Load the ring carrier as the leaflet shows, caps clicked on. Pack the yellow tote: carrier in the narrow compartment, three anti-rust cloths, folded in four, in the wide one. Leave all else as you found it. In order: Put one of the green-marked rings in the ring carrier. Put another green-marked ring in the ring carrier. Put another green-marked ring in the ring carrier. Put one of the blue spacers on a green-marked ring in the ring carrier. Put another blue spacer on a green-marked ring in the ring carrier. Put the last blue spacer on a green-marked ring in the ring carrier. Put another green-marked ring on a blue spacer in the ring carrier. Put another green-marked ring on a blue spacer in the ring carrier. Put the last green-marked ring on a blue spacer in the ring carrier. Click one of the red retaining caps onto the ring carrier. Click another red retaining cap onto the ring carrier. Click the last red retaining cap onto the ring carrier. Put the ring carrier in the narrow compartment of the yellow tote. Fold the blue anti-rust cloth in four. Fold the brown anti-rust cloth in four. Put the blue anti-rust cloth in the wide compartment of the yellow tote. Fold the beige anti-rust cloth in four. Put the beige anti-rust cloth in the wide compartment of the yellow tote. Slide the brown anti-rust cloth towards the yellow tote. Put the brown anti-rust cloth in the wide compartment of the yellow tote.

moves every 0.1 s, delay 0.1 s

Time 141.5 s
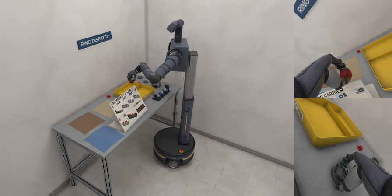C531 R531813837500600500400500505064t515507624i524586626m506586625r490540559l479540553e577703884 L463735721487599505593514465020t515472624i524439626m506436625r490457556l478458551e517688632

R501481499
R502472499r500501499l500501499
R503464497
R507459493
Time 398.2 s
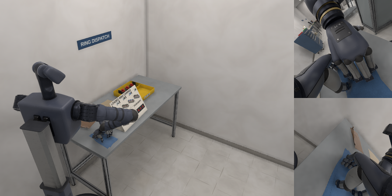C531 R398813587508599512421499561051t515514624i521579626m504580625r488580622l472583609e475718544 L409813602498600497420500561052t515487625i521420625m504420625r487419622l473417609e331732585

L499504500t501500500
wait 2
Lm500498500
Ri501503500 Lt501499500
Rt500499500
R501503500 Lm499498501
Lt501499500
Rt500502500i501499500m500497500r500497500l500497500 Lt501497500i500503500m500501501r500503500l500502500
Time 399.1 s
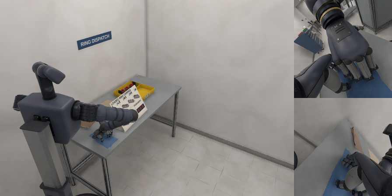C531 R398813587508599512421499561052t515513624i521580625m504580625r488580622l472583609e475718544 L409813602498600498420500561052t515487624i521420625m504420625r487419622l473417609e331732585

Rt500505500i500495500m500495500r500495500l500495500 Lt501495500i500505500m500504501r500505500l500505500
R501504500m500495500r500495500l500495500 Lt500495500r500505500
Rt500505500i500495500m500495500r500495500l500495500 Lt500495500i500505500m500505500r500505500l500505500
Rt500504500i500495500m500495500r500495500l500495500 Lt500496500i500504500m500505500r500505500l500505500
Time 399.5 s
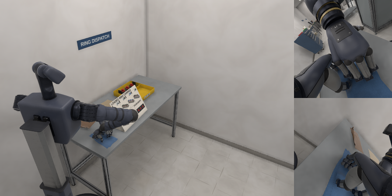C531 R398813587508599512421499561045t514517624i521578625m504575625r488576622l472578609e475718544 L409813602498600497421500561045t515484624i521424625m504423625r487424622l473422609e331732585

Rt501504500m500495500r500494500l500495500 Lt500496500i500504500m500505500r500505500l500505500
Rt501504500i500495500m500495500r500494500l500495500 Lt500495500i500504500m500504500r500505500l500505500
Rt501504500m500495500r500494500l500495500 Li500504500m500504500r500505500l500505500
Rt500504500i500496500m500495500r500494500l500495500 Lt500495500i500504500m500504500r500505500l500505500
